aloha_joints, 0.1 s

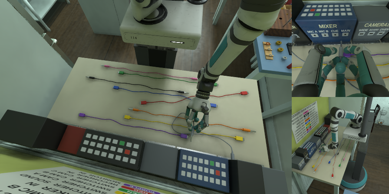R joints -60 59 125 61 -57 148, 432 284 79, 82 -4 -57, -49 -57 -66, 23, tips 0 -28 146, 27 -9 147, 5 9 145, 12 -17 93, -9 -1 145. Torso joints 856. Base. Camera 598 126 735, -39 -15 -91, -21 97 -7
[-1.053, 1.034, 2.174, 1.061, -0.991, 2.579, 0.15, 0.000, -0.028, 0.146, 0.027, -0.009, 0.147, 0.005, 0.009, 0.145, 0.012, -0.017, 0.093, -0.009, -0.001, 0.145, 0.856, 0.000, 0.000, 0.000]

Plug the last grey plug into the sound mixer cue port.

[-1.031, 1.061, 2.133, 0.999, -0.989, 2.565, 0.05, 0.000, -0.028, 0.147, 0.027, -0.009, 0.146, -0.004, 0.002, 0.138, 0.012, -0.016, 0.093, 0.000, 0.005, 0.139, 0.856, 0.000, 0.000, 0.000]
